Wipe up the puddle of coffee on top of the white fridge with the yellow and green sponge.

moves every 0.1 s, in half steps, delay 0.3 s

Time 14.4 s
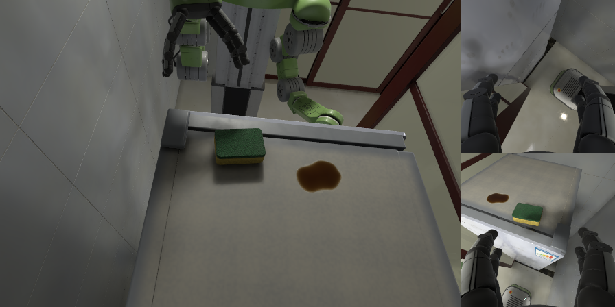C558 R494591358521564426406494468126t518426647i518574647m482574647r482426647e480623431 L576738385466592479445498584126t518574647i518426647m482426647r482574647e580713466

hold
hold
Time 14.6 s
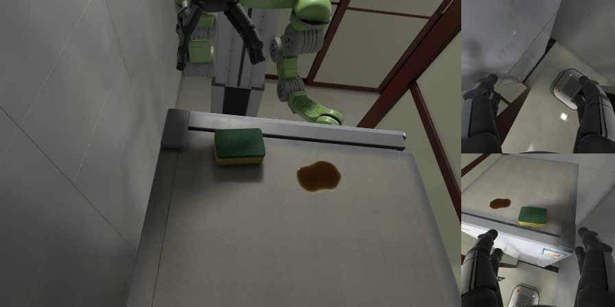C558 R502588359516566427402499478126t518426647i518574647m482574647r482426647e486618433 L577738385465592479445498584126t518574647i518426647m482426647r482574647e580713466

hold
R498498504
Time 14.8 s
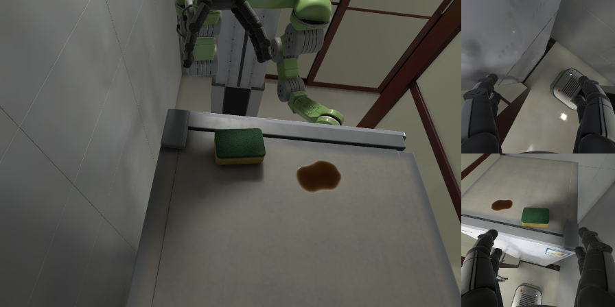C558 R504587359515567427402500480126t518426647i518574647m482574647r482426647e489617433 L577738385465591479445498584126t518574647i518426647m482426647r482574647e581713466

hold
R504502495502502499500t500505500i500495500m500495500r500505500
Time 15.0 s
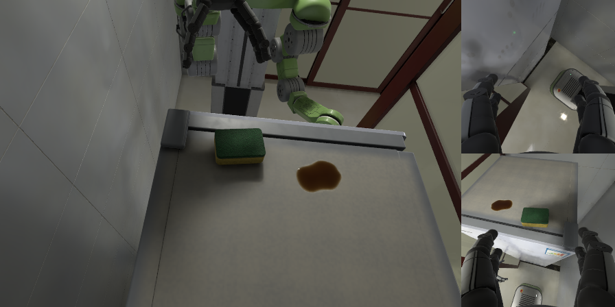C558 R504587359515567427402500480126t518426647i518574647m482574647r482426647e489617433 L576738385465592479445498584126t518574647i518426647m482426647r482574647e581713466

R507510478503502501500
R513520455507504503500t500504500i500496500r500504500
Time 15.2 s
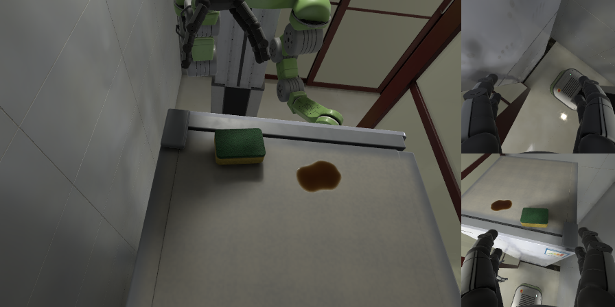C558 R503587359515567427402500480126t518426647i518574647m482574647r482426647e489617433 L576738384465592479445498584126t518574647i518426647m482426647r482574647e581713466

R521530428511508502500t500502501i500496501m500496501r500504501
R527536412513508501500t500513503i500480504m500480504r500520504
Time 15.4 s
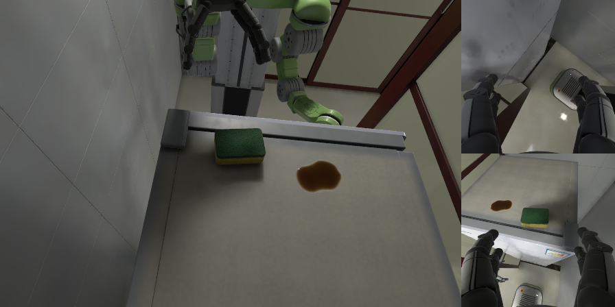C558 R504588357515567427402500480126t518429647i518571647m482571647r482429647e489617433 L576738385465591479445498584126t518574647i518426647m482426647r482574647e581713466

R526538407511508502500t500501500i500498500m500498500r500502500
R522534422508508502500t500509501i500486502m500486502r500514502
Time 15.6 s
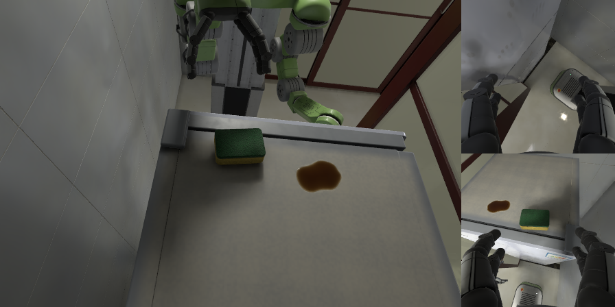C558 R505590354513569429402500481121t518431647i518569647m482569647r482431647e490616430 L576738385465591479445498584126t518574647i518426647m482426647r482574647e581713466

R516524445506506501500t500494498i500510497m500510497r500490497
R508512473m500508498
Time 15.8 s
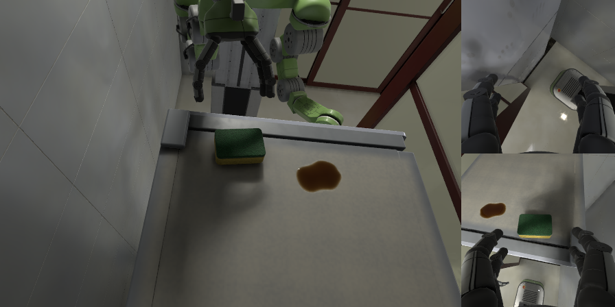C558 R509595341510574433401500485105t518438649i518559649m482559649r482441649e492615424 L576738384465592479445498584126t518574647i518426647m482426647r482574647e581713465

R500502493
R497498502i500504499
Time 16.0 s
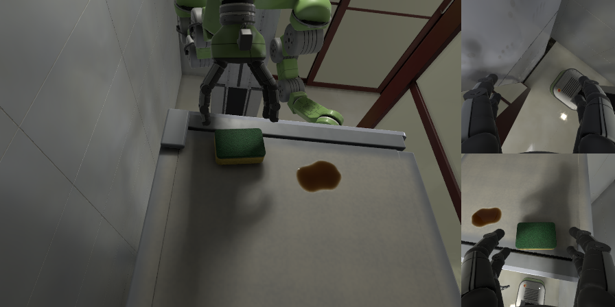C558 R511598334508576436401500488106t518437648i518559649m482559649r482441649e494613419 L576738384465592479445498584126t518574647i518426647m482426647r482574647e581713466

hold
R497500502500500500500
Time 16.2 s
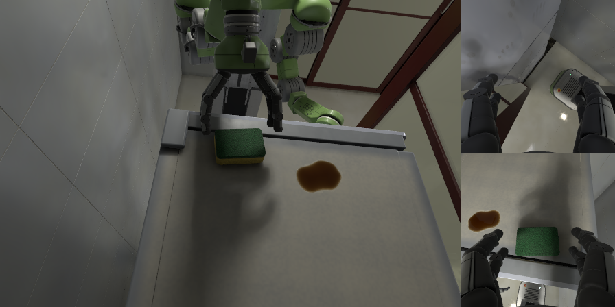C558 R512600330507577437401500489115t518434647i518565647m482565648r482435647e495612417 L577738384465591479445498584126t518574647i518426647m482426647r482574647e580713466

hold
R499498503
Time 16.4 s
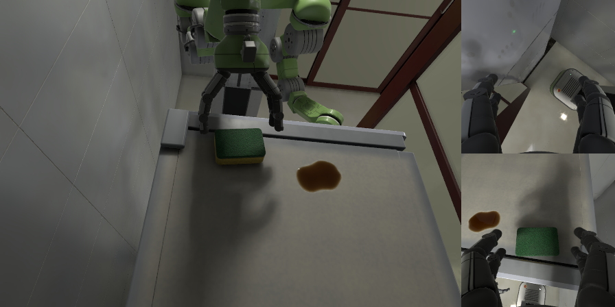C558 R512600330507576436401500489118t518433647i518567647m482567647r482433647e495612417 L576738385465591479445498584126t518574647i518426647m482426647r482574647e580713466

hold
hold
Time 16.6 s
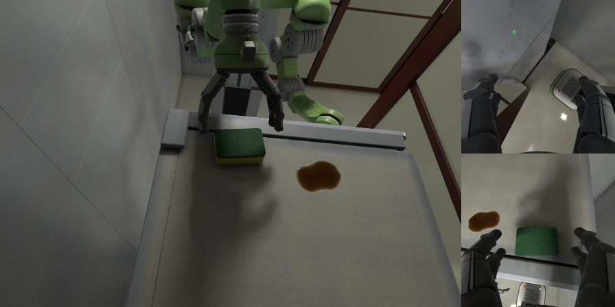C558 R512600330507577436401500489119t518432647i518567647m482567647r482433647e495612417 L576738385465591479445498584126t518574647i518426647m482426647r482574647e580713466

hold
hold
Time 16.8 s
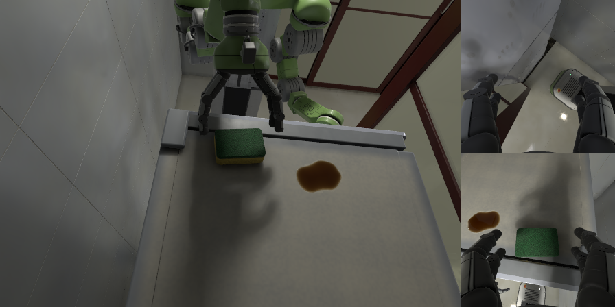C558 R512600330507577436401500489119t518432647i518567647m482567647r482433647e495612417 L576738384465592479445498584126t518574647i518426647m482426647r482574647e581713466

R496498508
hold
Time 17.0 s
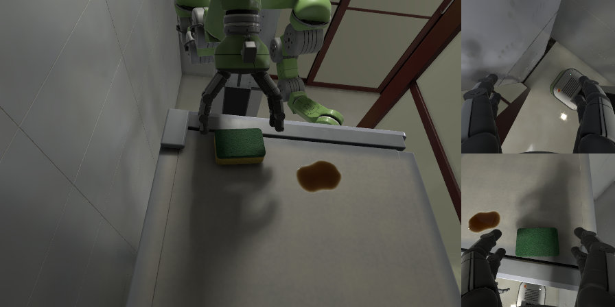C558 R512600330507577436401500489119t518432647i518567647m482567647r482433647e495612417 L577738385465591479445498584126t518574647i518426647m482426647r482574647e580713466

hold
R498502501t500501500r500501500
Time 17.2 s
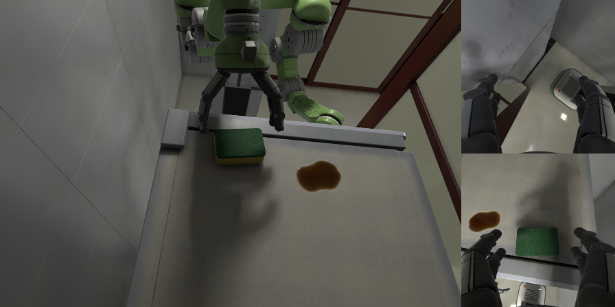C558 R512600330507577436401500489119t518432647i518567647m482567647r482433647e495612417 L576738385465591479445498584126t518574647i518426647m482426647r482574647e580713466

R502520492t500502500i500498500m500499500r500502500
R504540481t500506501i500492502m500493502r500508502
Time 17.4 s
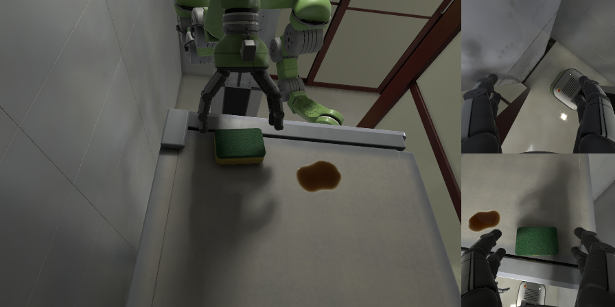C558 R512600330507577436401500489119t518432647i518567647m482567647r482433647e495612417 L576738385465592479445498584126t518574647i518426647m482426647r482574647e580713466

R503544476t500504500i500496500m500496500r500504500
R503536479t500502500i500500499m500500499r500500499
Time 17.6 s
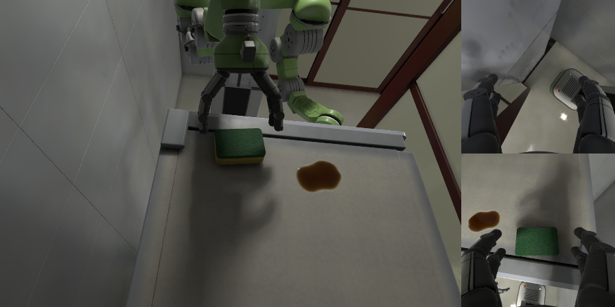C558 R512600330507577436401500489118t518433647i518567647m482567647r482433647e495612417 L576738385465591479445498584126t518574647i518426647m482426647r482574647e580713466

R502520492t500501500i500497500m500497500r500504500
Rt500499499i500500499m500500499r500500499
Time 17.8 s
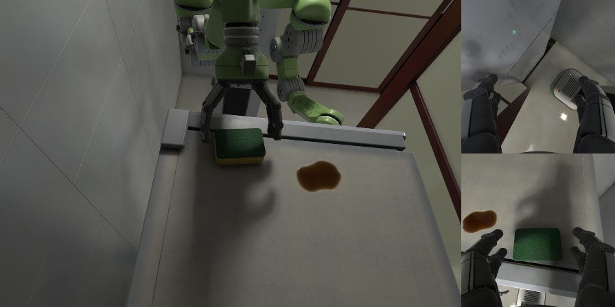C558 R512605327507577436401500489111t518436647i518563648m482564648r482437647e496616415 L576738385465591479445498584126t518574647i518426647m482426647r482574647e580713466

Rt500501500i500497500m500498500r500503500
R497498507t500505501i500492501m500492501r500509501
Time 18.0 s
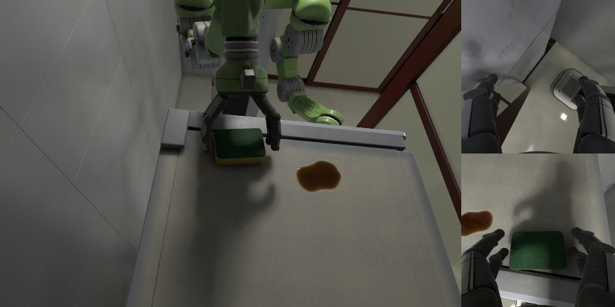C558 R513609324507577436401500489110t518437647i518563647m482563647r482437647e496619413 L576738384465592479445498584126t518574647i518426647m482426647r482574647e581713466

Rt500505500i500497500m500497500r500504500
Rt500509500i500493500m500493500r500508500
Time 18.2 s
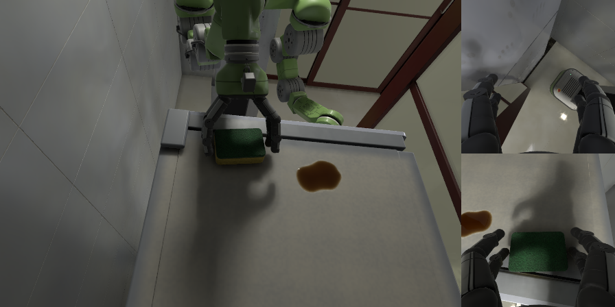C558 R513609325507577436401500489108t518437647i518561647m482562647r482439647e496620413 L576738384465592479445498584126t518574647i518426647m482426647r482574647e580713466

Rt500509499i500492499m500491499r500503499
Rt500508499i500497499r500504499
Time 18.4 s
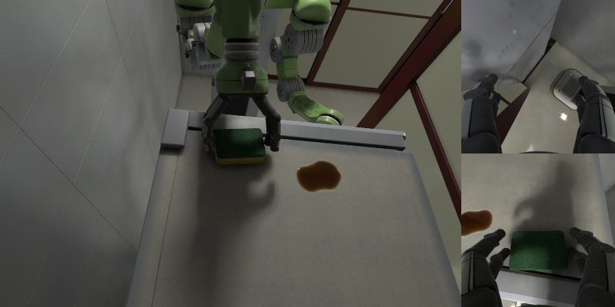C558 R513609325507577436401500489101t518440647i518558647m482558648r482443647e496620413 L576738385465591479445498584126t518574647i518426647m482426647r482574647e580713466

Ri500496500m500497500r500505500
Rt500499500m500497500r500505500
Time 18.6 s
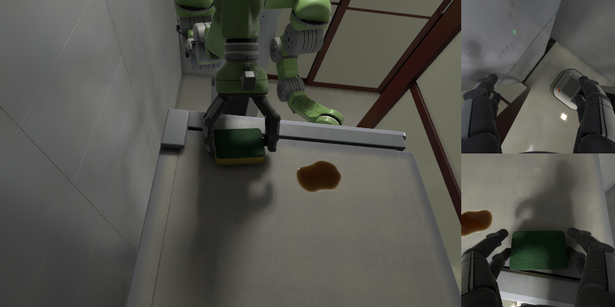C558 R513609325507577436401500489097t518443647i518556647m482557647r482445647e496620413 L576738385465591479445498584126t518574647i518426647m482426647r482574647e580713466

Rt500499500i500497500m500497500
Rt500498500m500498500
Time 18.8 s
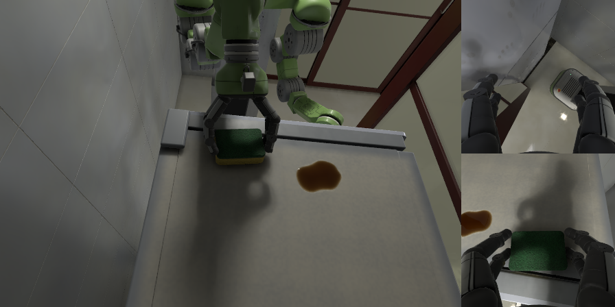C558 R513609325507577436401500489085t518450646i518551647m482552647r482447646e496620413 L576738384465592479445498584126t518574647i518426647m482426647r482574647e581713466

Rt500504500i500492500m500491500r500509500
Rt500500501i500499500m500499500r500502500
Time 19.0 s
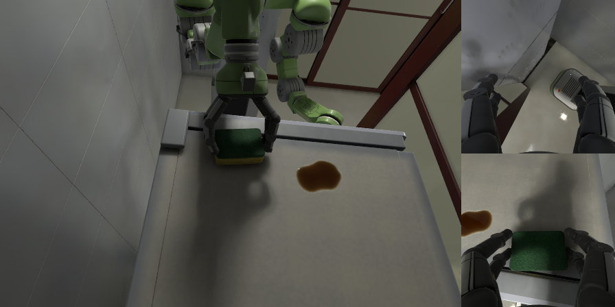C558 R513609325507577436401500489084t518450646i518550647m482552647r482448646e496620413 L576738385465591479445498584126t518574647i518426647m482426647r482574647e580713466

Rt500504500i500494500m500493500r500508500
Rt500499500i500503500m500498500r500501501
